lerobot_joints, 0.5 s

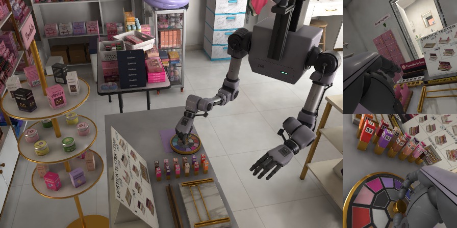R joints -8 5 116 8 -70 -8, 432 -278 30, 2 -3 -100, 99 16 2, 15, tips 15 24 106, 22 63 107, 5 45 63, -12 43 56, -28 40 51. L joints 10 0 120 23 -65 -4, 570 188 222, 43 -34 -84, -86 13 -49, 96, tips 15 12 123, 26 -105 124, 5 -106 125, -16 -106 122, -40 -102 103. Torso joints 504. Base. Camera 1460 426 1102, -64 -50 -58, -62 79 0
{"right_j1.pos": -8.3, "right_j2.pos": 4.5, "right_j3.pos": 115.8, "right_j4.pos": 7.8, "right_j5.pos": -69.5, "right_j6.pos": -7.6, "right_grip.pos": 16, "right_thumb_x.pos": 14.7, "right_thumb_y.pos": 23.9, "right_thumb_z.pos": 106.3, "right_index_x.pos": 22.5, "right_index_y.pos": 63.5, "right_index_z.pos": 106.6, "right_middle_x.pos": 5.0, "right_middle_y.pos": 44.6, "right_middle_z.pos": 62.7, "right_ring_x.pos": -11.8, "right_ring_y.pos": 43.1, "right_ring_z.pos": 56.0, "right_little_x.pos": -27.7, "right_little_y.pos": 40.1, "right_little_z.pos": 51.4, "left_j1.pos": 10.1, "left_j2.pos": 0.1, "left_j3.pos": 120.0, "left_j4.pos": 22.5, "left_j5.pos": -65.2, "left_j6.pos": -3.9, "left_grip.pos": 100, "left_thumb_x.pos": 15.0, "left_thumb_y.pos": 12.0, "left_thumb_z.pos": 123.1, "left_index_x.pos": 25.9, "left_index_y.pos": -105.4, "left_index_z.pos": 124.4, "left_middle_x.pos": 5.0, "left_middle_y.pos": -106.2, "left_middle_z.pos": 125.3, "left_ring_x.pos": -16.1, "left_ring_y.pos": -106.3, "left_ring_z.pos": 121.7, "left_little_x.pos": -39.7, "left_little_y.pos": -102.0, "left_little_z.pos": 103.2, "t1.pos": 504.0, "forward.pos": 0.0, "left.pos": 0.0, "turn_left.pos": 0.0}

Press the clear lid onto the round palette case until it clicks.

{"right_j1.pos": -10.9, "right_j2.pos": 17.4, "right_j3.pos": 132.0, "right_j4.pos": 16.2, "right_j5.pos": -81.6, "right_j6.pos": 3.3, "right_grip.pos": 29, "right_thumb_x.pos": 15.3, "right_thumb_y.pos": 15.3, "right_thumb_z.pos": 109.3, "right_index_x.pos": 23.8, "right_index_y.pos": 77.5, "right_index_z.pos": 110.6, "right_middle_x.pos": 5.0, "right_middle_y.pos": 43.7, "right_middle_z.pos": 73.2, "right_ring_x.pos": -11.7, "right_ring_y.pos": 40.2, "right_ring_z.pos": 64.9, "right_little_x.pos": -27.4, "right_little_y.pos": 37.9, "right_little_z.pos": 59.6, "left_j1.pos": 10.0, "left_j2.pos": -0.2, "left_j3.pos": 120.0, "left_j4.pos": 22.4, "left_j5.pos": -65.1, "left_j6.pos": -4.0, "left_grip.pos": 100, "left_thumb_x.pos": 15.0, "left_thumb_y.pos": 12.0, "left_thumb_z.pos": 123.1, "left_index_x.pos": 25.9, "left_index_y.pos": -105.4, "left_index_z.pos": 124.4, "left_middle_x.pos": 5.0, "left_middle_y.pos": -106.2, "left_middle_z.pos": 125.3, "left_ring_x.pos": -16.1, "left_ring_y.pos": -106.3, "left_ring_z.pos": 121.7, "left_little_x.pos": -39.7, "left_little_y.pos": -102.0, "left_little_z.pos": 103.2, "t1.pos": 504.1, "forward.pos": 0.0, "left.pos": 0.2, "turn_left.pos": 0.0}
